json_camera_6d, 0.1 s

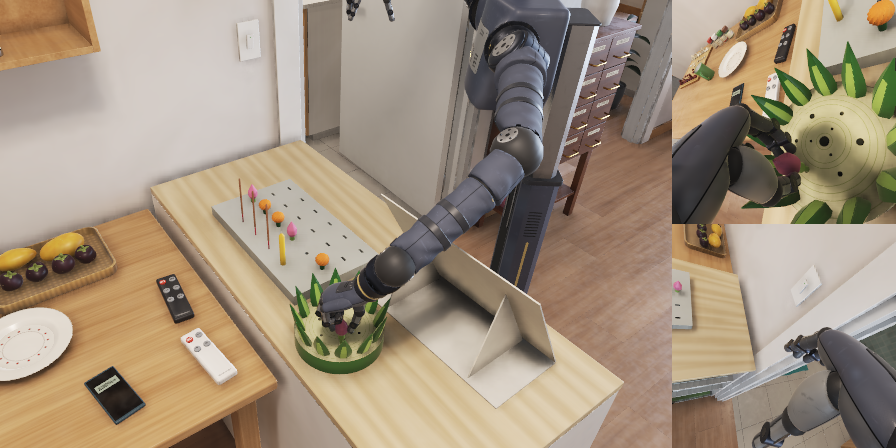R 101 -596 1632, -1 80 60, -100 -5 4, 96, tips 15 -12 123, 21 106 124, 4 106 125, -13 107 122, -28 104 102. L 11 207 1169, -1 83 56, 93 21 -29, 20, tips 14 -27 124, 24 -61 125, 6 -63 125, -10 -41 62, -22 -40 56. Base. Camera 959, 2 -80 -60
{"right": {"position": [0.101, -0.596, 1.632], "rotation": [-0.060, 0.600, -0.798, -0.998, -0.048, 0.039], "gripper": 0.096, "thumb": [0.015, -0.012, 0.123], "index": [0.021, 0.106, 0.124], "middle": [0.004, 0.106, 0.125], "ring": [-0.013, 0.107, 0.122], "little": [-0.028, 0.104, 0.102]}, "left": {"position": [0.011, 0.207, 1.169], "rotation": [0.358, -0.520, 0.776, 0.934, 0.211, -0.289], "gripper": 0.020, "thumb": [0.014, -0.027, 0.124], "index": [0.024, -0.061, 0.125], "middle": [0.006, -0.063, 0.125], "ring": [-0.010, -0.041, 0.062], "little": [-0.022, -0.040, 0.056]}, "base": [0.000, 0.000, 0.000]}

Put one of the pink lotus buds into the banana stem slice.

{"right": {"position": [0.101, -0.596, 1.632], "rotation": [-0.060, 0.599, -0.798, -0.998, -0.048, 0.039], "gripper": 0.096, "thumb": [0.015, -0.012, 0.123], "index": [0.021, 0.106, 0.124], "middle": [0.004, 0.106, 0.125], "ring": [-0.013, 0.107, 0.122], "little": [-0.028, 0.104, 0.102]}, "left": {"position": [0.011, 0.216, 1.175], "rotation": [0.358, -0.520, 0.776, 0.934, 0.211, -0.290], "gripper": 0.006, "thumb": [0.015, -0.031, 0.123], "index": [0.024, -0.060, 0.125], "middle": [0.006, -0.060, 0.124], "ring": [-0.010, -0.041, 0.062], "little": [-0.021, -0.040, 0.056]}, "base": [0.000, 0.000, 0.000]}
